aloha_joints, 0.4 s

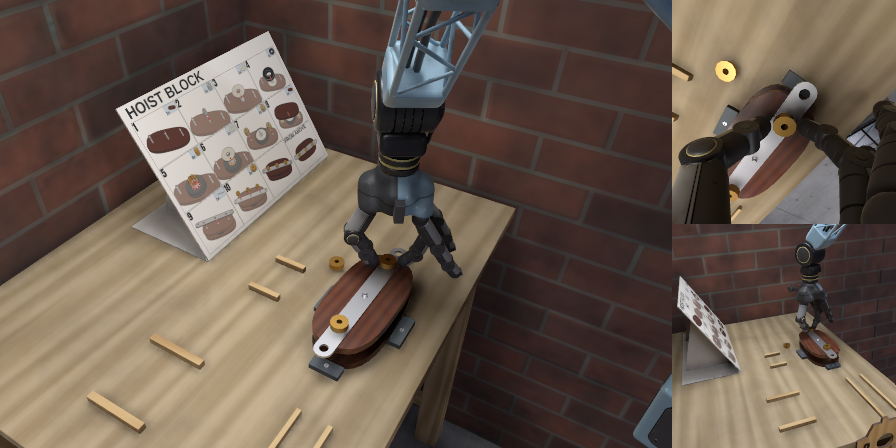R joints -52 48 -50 122 62 40 91, 592 112 77, 1 0 -100, -68 -73 -1, 31, tips 0 -27 176, 30 105 171, 0 26 178, -30 105 172. Torso joints 621. Camera 160 645 688, 56 -54 -63, -68 -73 2
[-0.909, 0.844, -0.870, 2.131, 1.090, 0.698, 1.596, 0.20, 0.000, -0.027, 0.176, 0.030, 0.105, 0.171, 0.000, 0.026, 0.178, -0.030, 0.105, 0.172, 0.621]

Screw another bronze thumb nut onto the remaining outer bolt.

[-0.807, 0.765, -0.734, 2.133, 0.952, 0.604, 0.957, 0.21, 0.000, -0.028, 0.176, 0.030, 0.121, 0.160, 0.000, 0.026, 0.178, -0.030, 0.119, 0.162, 0.620]
